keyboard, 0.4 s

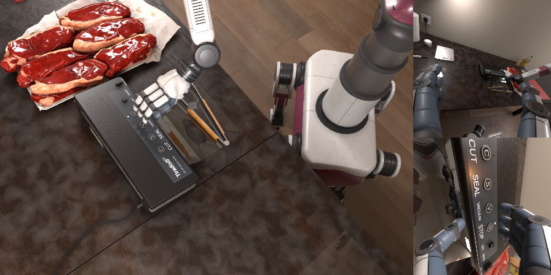R -84 1004 571, -62 64 -46, -51 -77 -38, 56, tips 0 -38 145, 23 36 147, 0 36 147, -23 36 147. L 581 636 391, -93 29 -24, -34 -37 86, 126, tips 0 76 145, 23 -74 147, 0 -74 147, -23 -74 147. Camera 1088, 6 89 45, 100 -7 0

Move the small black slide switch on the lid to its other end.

R> d3 w2 x1 thumb 0 -1 0
